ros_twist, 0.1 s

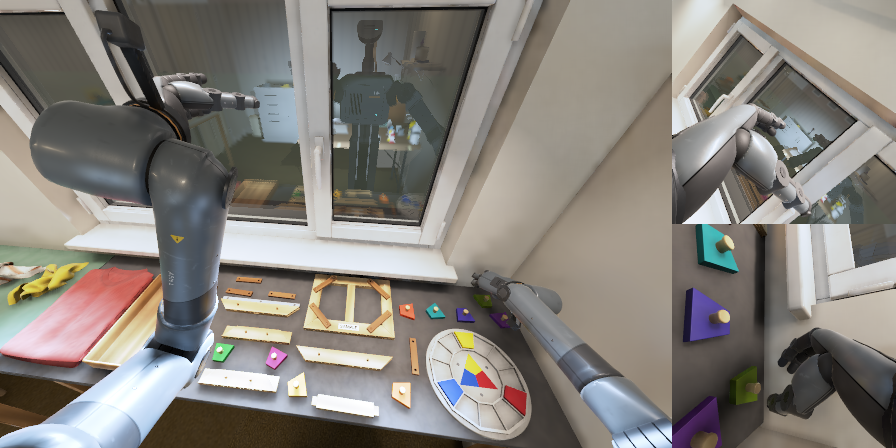R 619 -543 76, 38 -45 -81, 78 62 2, 43, tips 17 17 124, 26 76 124, 6 76 125, -13 40 67. L 544 183 705, 85 -52 -8, -52 -85 -10, 96, tips 17 13 122, 29 -106 123, 6 -107 125, -18 -107 121. Base. Camera 136 0 770, 78 1 -63, 1 -100 0

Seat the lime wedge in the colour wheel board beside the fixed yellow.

right_twist: {linear: {x: -0.035, y: -0.010, z: -0.006}, angular: {x: 0.00, y: 0.00, z: 0.00}}
right_gripper: {position: 0.043}
right_thumb: {thumb_x: 0.000, thumb_y: 0.000, thumb_z: 0.000}
right_index: {index_x: 0.000, index_y: 0.000, index_z: 0.000}
right_middle: {middle_x: 0.000, middle_y: 0.000, middle_z: 0.000}
right_ring: {ring_x: 0.000, ring_y: 0.000, ring_z: 0.000}
left_twist: {linear: {x: 0.000, y: 0.000, z: 0.000}, angular: {x: 0.00, y: 0.00, z: 0.00}}
left_gripper: {position: 0.096}
left_thumb: {thumb_x: 0.000, thumb_y: 0.000, thumb_z: 0.000}
left_index: {index_x: 0.000, index_y: 0.000, index_z: 0.000}
left_middle: {middle_x: 0.000, middle_y: 0.000, middle_z: 0.000}
left_ring: {ring_x: 0.000, ring_y: 0.000, ring_z: 0.000}
cmd_vel: {linear: {x: 0.000, y: 0.000}, angular: {z: 0.00}}
